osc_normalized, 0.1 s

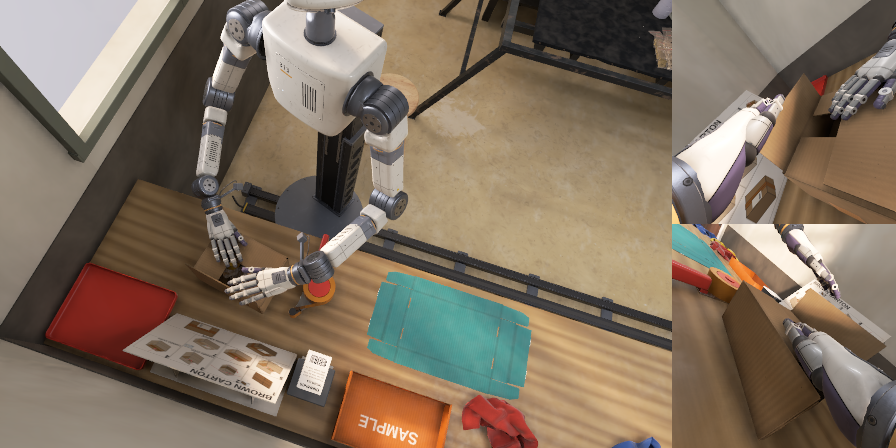R 492 -7 849, 21 38 -90, 44 78 44, 30, tips 56 104 74, 27 143 97, 5 153 102, -18 145 98, -40 122 85. L 553 184 960, 33 -26 -91, -70 58 -42, 30, tips 55 -104 74, 26 -143 97, 4 -154 102, -18 -144 97, -40 -123 85. Base. Camera 708 496 2241, -34 -19 -92, -61 79 6

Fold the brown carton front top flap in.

[0.000, 0.000, 0.000, 0.000, 0.000, 0.000, 0.44, 0.000, 0.000, 0.000, 0.000, 0.000, 0.000, 0.000, 0.000, 0.000, 0.000, 0.000, 0.000, 0.000, 0.000, 0.000, 0.000, 0.000, 0.000, 0.000, 0.000, 0.000, 0.38, 0.000, 0.000, 0.000, 0.000, 0.000, 0.000, 0.000, 0.000, 0.000, 0.000, 0.000, 0.000, 0.000, 0.000, 0.000, 0.000, 0.000, 0.000]
